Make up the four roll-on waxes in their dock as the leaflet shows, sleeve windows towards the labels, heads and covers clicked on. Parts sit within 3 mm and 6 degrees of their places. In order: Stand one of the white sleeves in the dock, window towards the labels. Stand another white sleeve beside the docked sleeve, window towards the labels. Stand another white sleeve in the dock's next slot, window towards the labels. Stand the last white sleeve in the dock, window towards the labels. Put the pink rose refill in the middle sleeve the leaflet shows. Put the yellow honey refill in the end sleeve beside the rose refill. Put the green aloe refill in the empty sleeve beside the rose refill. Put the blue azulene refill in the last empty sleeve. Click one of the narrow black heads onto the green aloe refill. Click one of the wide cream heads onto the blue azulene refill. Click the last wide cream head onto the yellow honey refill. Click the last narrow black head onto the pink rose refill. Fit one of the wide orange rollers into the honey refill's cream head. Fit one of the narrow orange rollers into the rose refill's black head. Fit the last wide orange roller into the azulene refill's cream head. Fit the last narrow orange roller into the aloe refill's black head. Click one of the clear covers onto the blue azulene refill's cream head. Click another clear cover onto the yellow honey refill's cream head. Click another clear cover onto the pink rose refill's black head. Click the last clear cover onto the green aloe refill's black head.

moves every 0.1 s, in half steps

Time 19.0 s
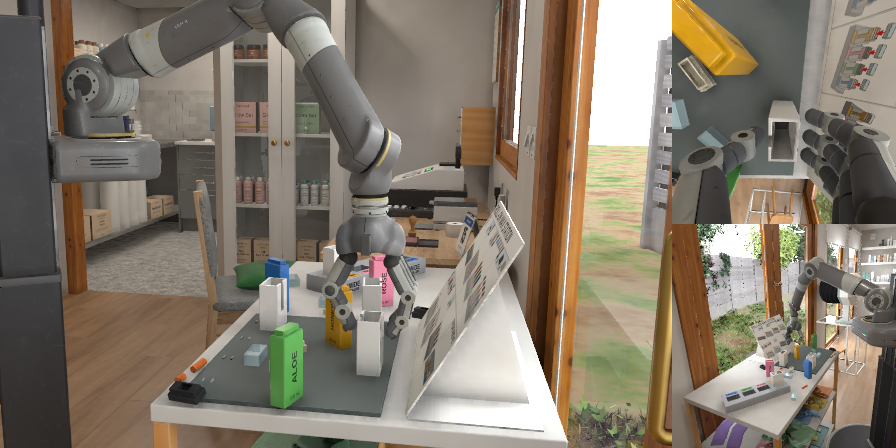C510 R512587514503600499598497483048t500463676i530534678m500534678r470534678e462452570

Rt500504500
Rt500504500i500495500m500495500r500496500
Rt500504500i500496500m500495500r500496500
Rt500504500i500496500r500496500
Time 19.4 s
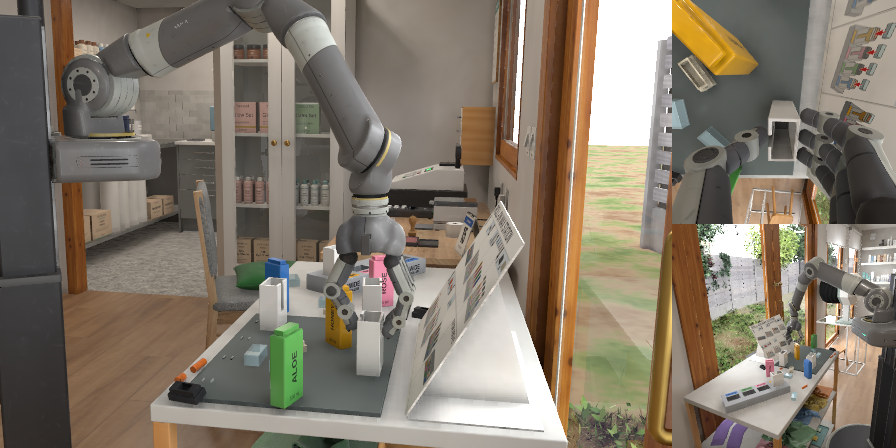C510 R512587514503600499598497483038t500468675i530529678m500529678r470529678e462452570

Rt500504500i500496500m500495500r500496500
Rt500504500i500496500m500496500r500496500
Rt500504500i500496500m500495500r500496500
Rt500499500i500501500m500501500r500499500
Rt500508498i500497499m500496499r500497499
Rt500516495i500492498m500492498r500493498
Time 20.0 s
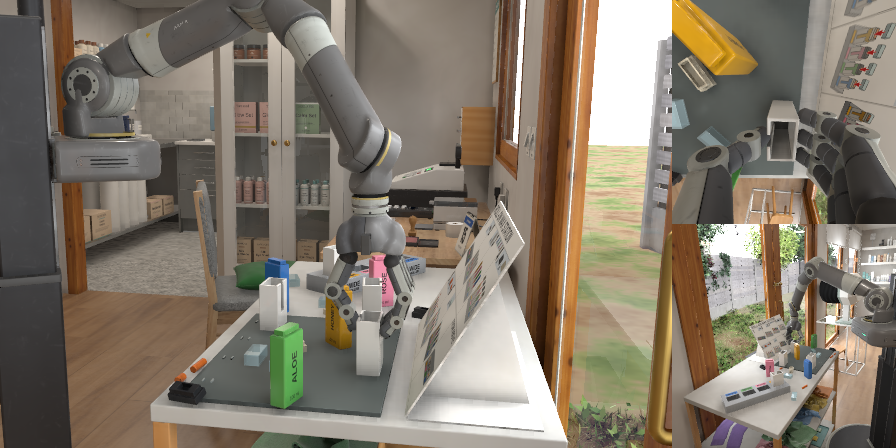C510 R512587514503600499598497483032t500470676i530526678m500526678r470526678e462452570

Rt500523491i500488496m500488496r500489496
Rt500521492m500488496
Rt500521492i500488496m500487496r500488496
R500488500i500488497
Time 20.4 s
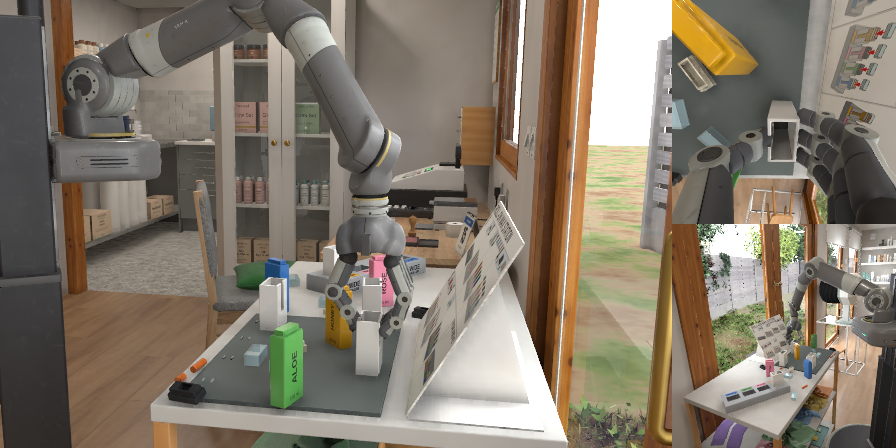C510 R512587514503600499598497483029t500473675i530525677m500525678r470525677e462452570

R500470500r500488497
R500456500
R500452500
R500464500
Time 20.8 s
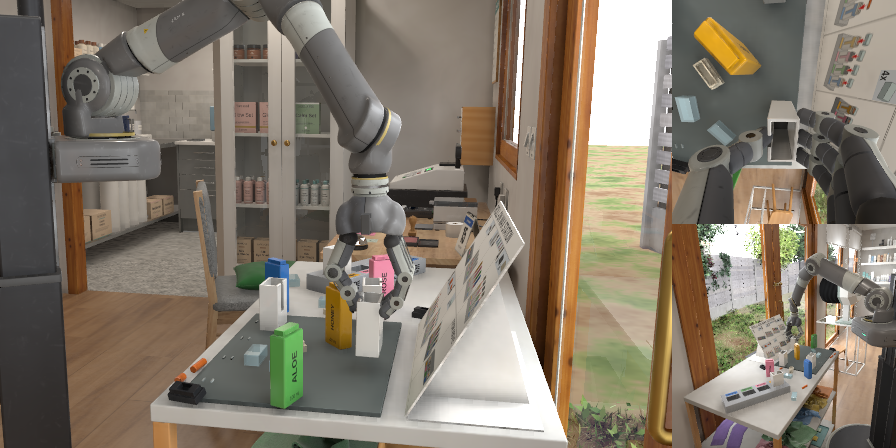C510 R512578514504600499598496483029t500473675i530525678m500525678r470525678e460447571

R500484500
hold
hold
hold
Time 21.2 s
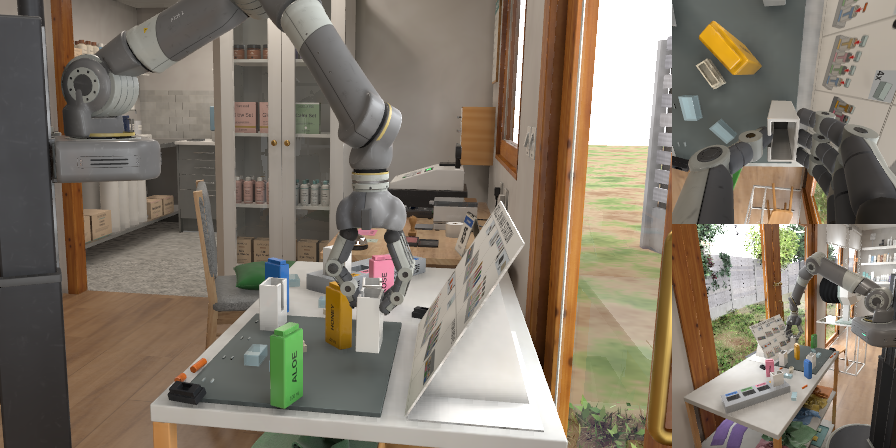C510 R512577514503600499598497483029t500473675i530525678m500525678r470525678e459445572

R500474503500498500500e497488510
R499448510500494500500e489470519
R501422533500486500500
R499412557502476501500
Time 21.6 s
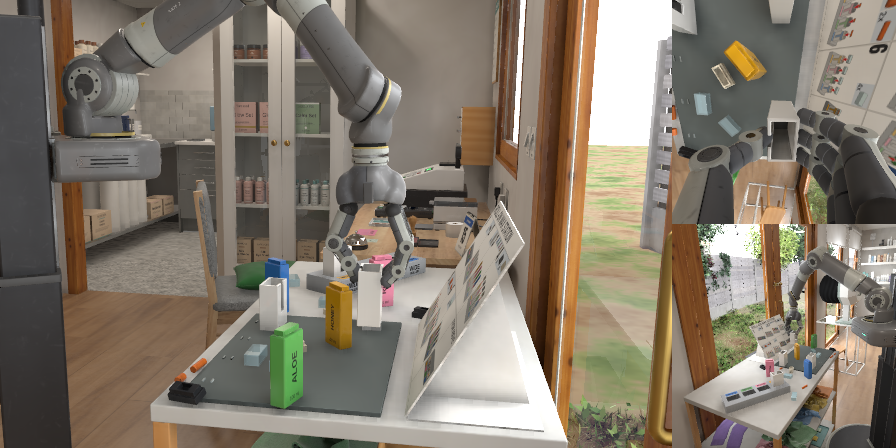C510 R512565519504600500599496491029t500473675i530525678m500525678r470525678e456439576

R501418582502462501500
R501436603502448504500
R501456616502442504500
R502470620503438503500
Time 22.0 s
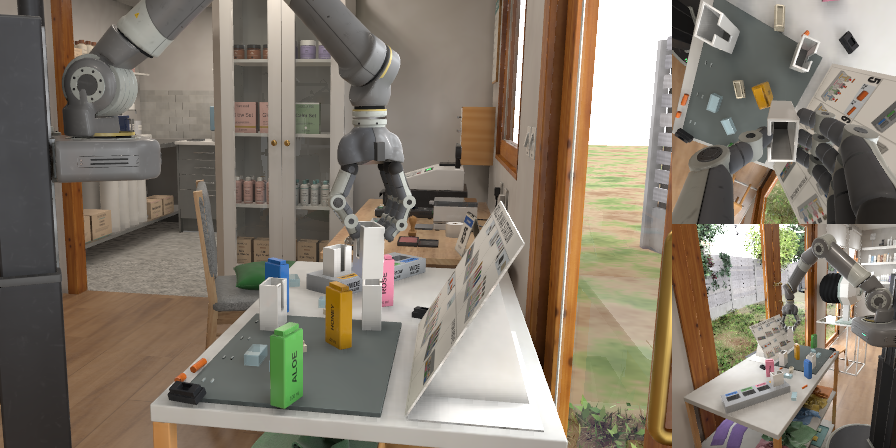C510 R512552541502600502596497529029t500473675i530525678m500525678r470525678e447425585

R503480623503436503500
R501486625504436501500
R501492625504438501500
R501494622504438501500e484486534
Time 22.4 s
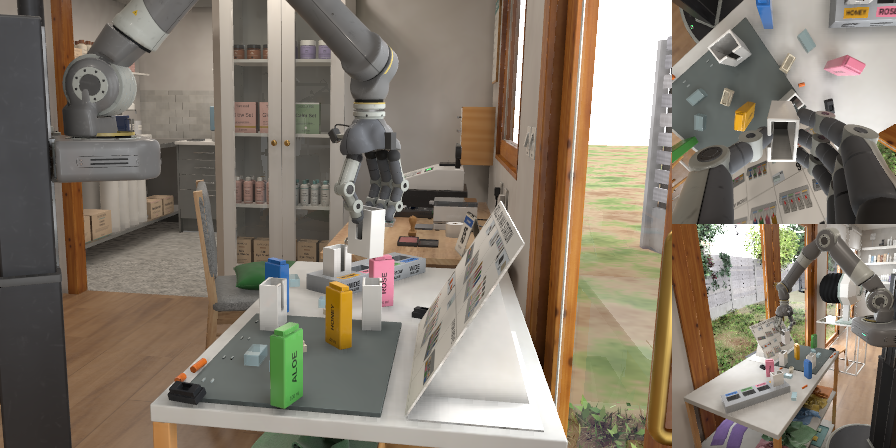C510 R513549569501600504570496571029t500473675i530525678m500525678r470525678e441419592

R501494622506438500500
R501494625506438500500
R501492622504438498500
R501492625504438498500
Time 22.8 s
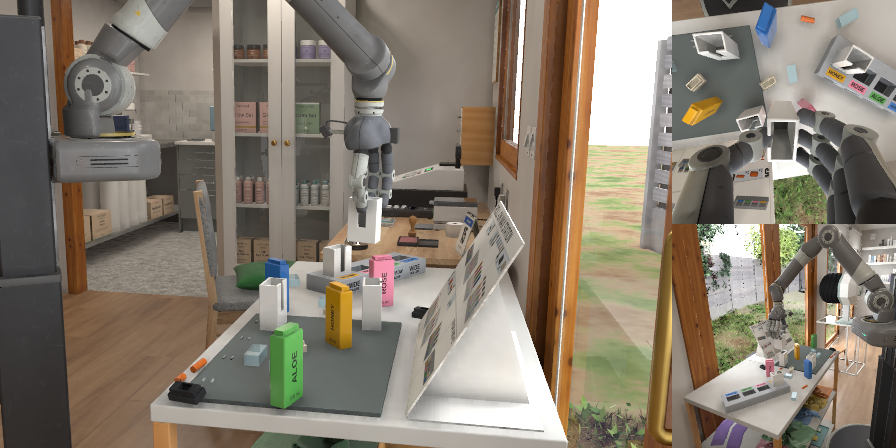C510 R513548596499600507529493595029t500473675i530525678m500525678r470525678e438416599

R500494623505438497500
R501496622507438498500
R501496622507438498500
R503500623507438495500
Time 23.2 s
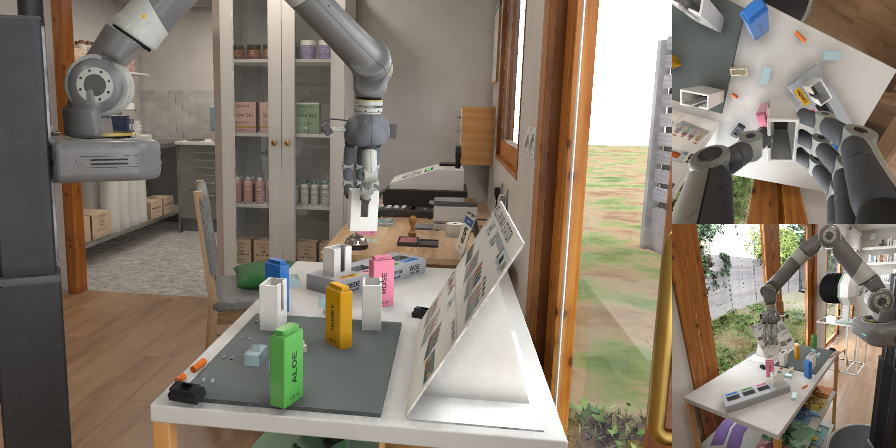C510 R513547623496599510481489598029t500473675i530525678m500525678r470525678e438417604

R501512622507440495500
R501524619507440495500e521526534
R502542612508444494500
R501560601507450495500
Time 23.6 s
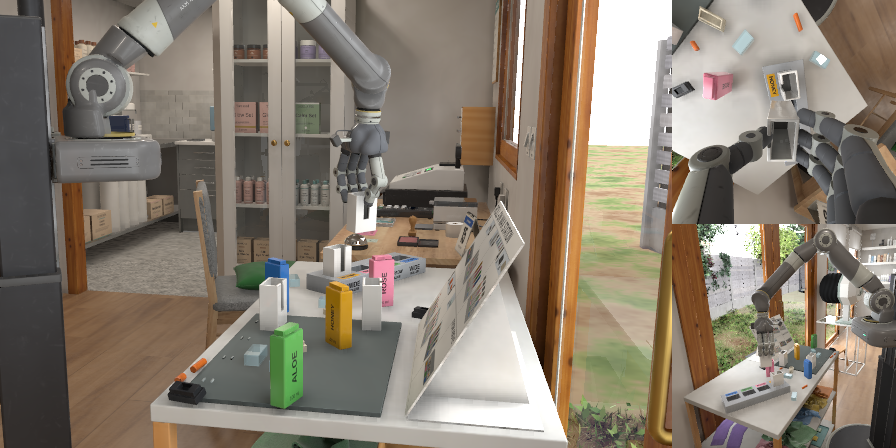C510 R513554649495599513441487579029t500473675i530525678m500525678r470525678e444423611

R500582577504462495500
R501596554504474495500
R501582530505486497500
R499558510
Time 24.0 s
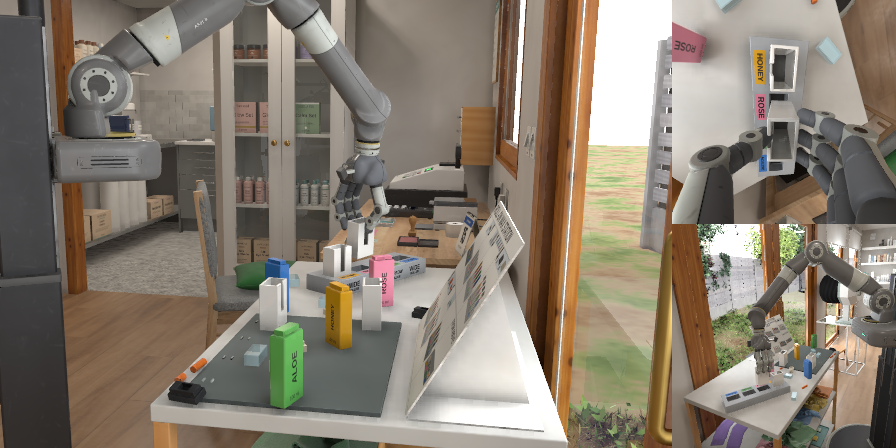C510 R513573660494599514427486567029t500473675i530525678m500525678r470525678e453435617

R500528497
hold
hold
hold
R500500500
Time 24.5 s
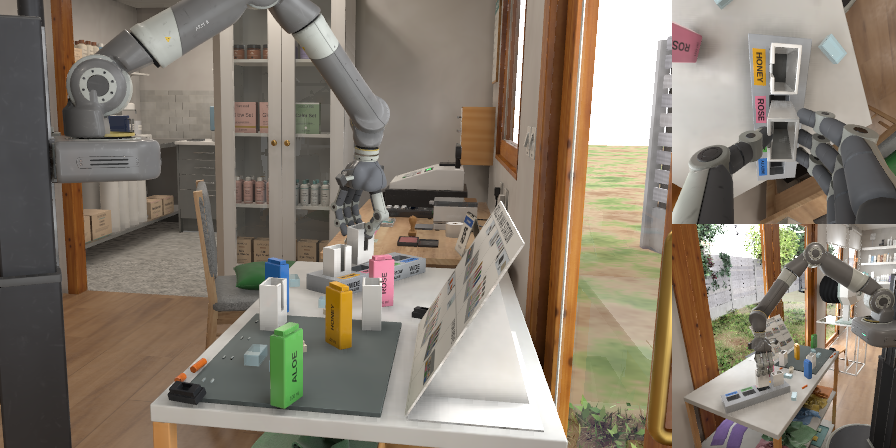C510 R513575659495599515428486567029t500473675i530525678m500525678r470525678e455437616

hold
R498504499
R500512497
R498516496
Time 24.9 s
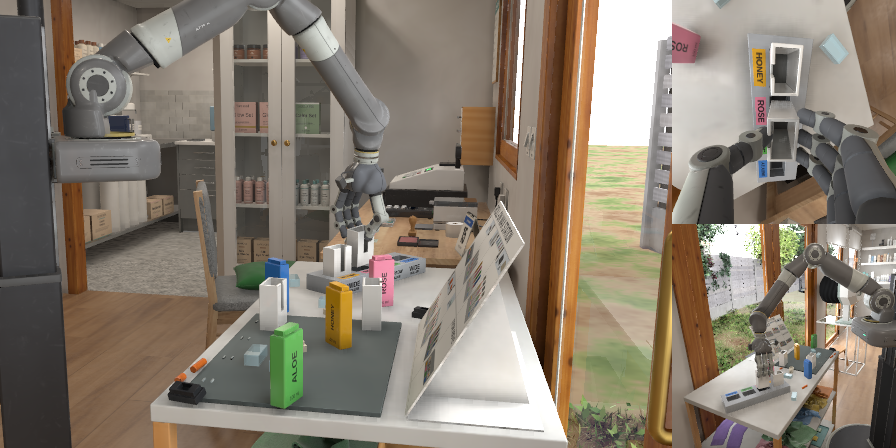C510 R513577659495599515428486568029t500473675i530525678m500525678r470525678e455438616

R500514497498500499500
R500510494
R498506490
R498506493497500500500
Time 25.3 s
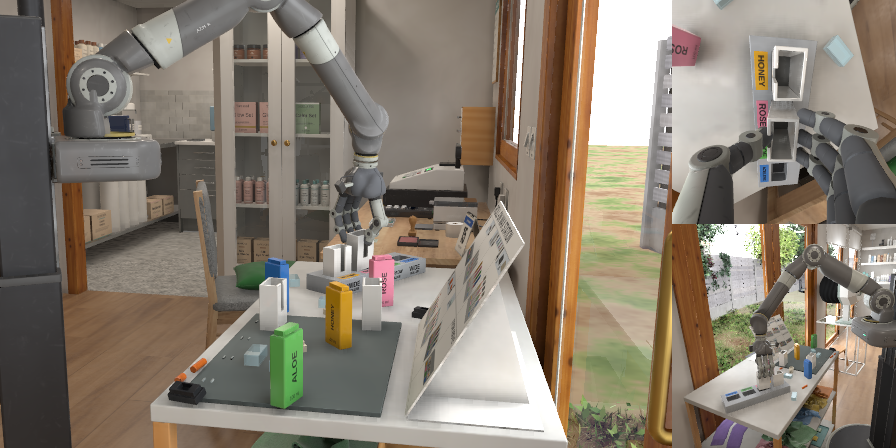C510 R513579658495599514428487568029t500473675i530525678m500525678r470525678e456439616

R497506503490500499500
R499508510486500498500
R500510513484500497500
R499514510487500497500
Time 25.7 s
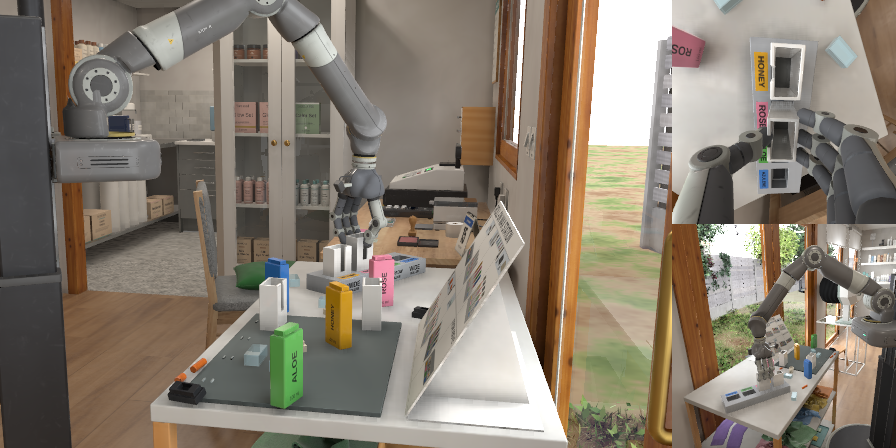C510 R512581660496600505427494568029t500473675i530525678m500525678r470525678e454441624

R499520507493500499500
R499520504
R500516500
R500508500
